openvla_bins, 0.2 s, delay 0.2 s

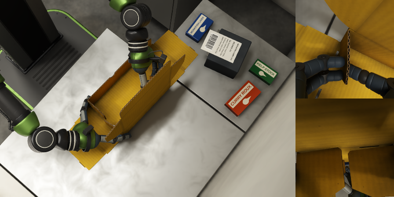R -125 62 1245, 55 -46 70, -74 -65 16, 126, tips 0 -85 139, 12 85 140, -12 89 136. L 28 -60 1267, 40 54 74, -39 83 -40, 0, tips 0 8 129, 12 -8 130, -12 -8 130. Base. Camera 2030, 1 -25 -97

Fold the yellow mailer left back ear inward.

128 128 128 128 128 128 255 128 127 128 128 128 128 128 128 128 128 128 128 128 128 128 0 128 128 128 128 128 128 128 128 128 128 128 128
